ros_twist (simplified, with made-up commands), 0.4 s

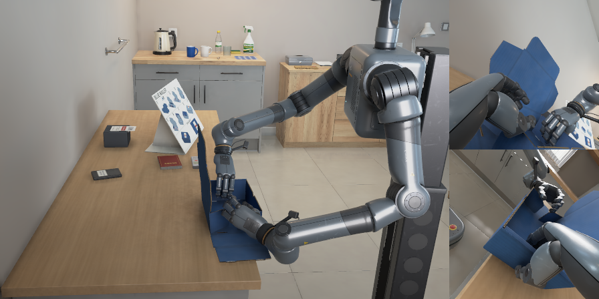R 515 -45 828, 8 3 -100, -22 98 1, 16, tips 17 30 122, 25 62 124, 6 63 124, -14 63 120. L 454 152 886, 30 -95 -8, -87 -24 -44, 24, tips 21 -29 123, 26 -70 124, 6 -70 124, -15 -70 121. Base. Camera 383 1426 1519, 9 -94 -34, -99 -10 3

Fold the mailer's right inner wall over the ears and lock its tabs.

right_twist: {linear: {x: -0.001, y: 0.003, z: 0.020}, angular: {x: 0.00, y: 0.00, z: 0.00}}
right_gripper: {position: 0.000}
right_thumb: {thumb_x: 0.002, thumb_y: 0.007, thumb_z: -0.002}
right_index: {index_x: -0.001, index_y: -0.009, index_z: -0.004}
right_middle: {middle_x: 0.000, middle_y: -0.009, middle_z: -0.001}
right_ring: {ring_x: 0.000, ring_y: -0.006, ring_z: 0.000}
left_twist: {linear: {x: 0.000, y: 0.000, z: 0.000}, angular: {x: 0.00, y: 0.00, z: 0.00}}
left_gripper: {position: 0.030}
left_thumb: {thumb_x: 0.000, thumb_y: 0.000, thumb_z: 0.000}
left_index: {index_x: 0.000, index_y: 0.000, index_z: 0.000}
left_middle: {middle_x: 0.000, middle_y: 0.000, middle_z: 0.000}
left_ring: {ring_x: 0.000, ring_y: 0.000, ring_z: 0.000}
cmd_vel: {linear: {x: 0.000, y: 0.000}, angular: {z: -0.002}}
